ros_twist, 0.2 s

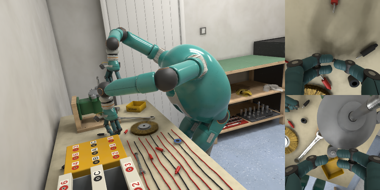R 483 5 1001, 13 -1 -99, 45 -89 7, 15, tips 0 -17 129, 12 16 130, -12 15 130. L 554 240 814, 0 -1 -100, 42 -91 1, 1, tips 0 11 131, 12 -7 131, -12 -8 129. Base. Camera 631 1170 1282, -25 -92 -29, -95 29 -12

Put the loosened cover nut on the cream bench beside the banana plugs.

right_twist: {linear: {x: 0.000, y: 0.000, z: 0.000}, angular: {x: 0.00, y: 0.00, z: 0.00}}
right_gripper: {position: 0.015}
right_thumb: {thumb_x: 0.000, thumb_y: 0.000, thumb_z: 0.000}
right_index: {index_x: 0.000, index_y: 0.000, index_z: 0.000}
right_middle: {middle_x: 0.000, middle_y: 0.000, middle_z: 0.000}
left_twist: {linear: {x: 0.000, y: 0.000, z: -0.036}, angular: {x: 0.04, y: 0.00, z: 0.00}}
left_gripper: {position: 0.000}
left_thumb: {thumb_x: 0.000, thumb_y: 0.000, thumb_z: 0.000}
left_index: {index_x: 0.000, index_y: 0.000, index_z: 0.000}
left_middle: {middle_x: 0.000, middle_y: 0.000, middle_z: 0.000}
cmd_vel: {linear: {x: 0.000, y: 0.000}, angular: {z: 0.00}}
